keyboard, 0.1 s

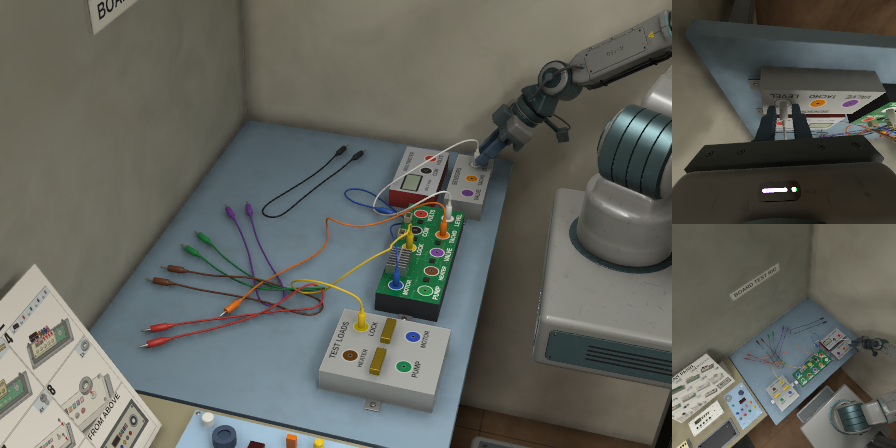R 317 944 1557, -59 80 6, -10 0 -99, 22. Base. Camera 1008, 1 58 81, 100 -1 0

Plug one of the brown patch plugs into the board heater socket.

> d2 r12
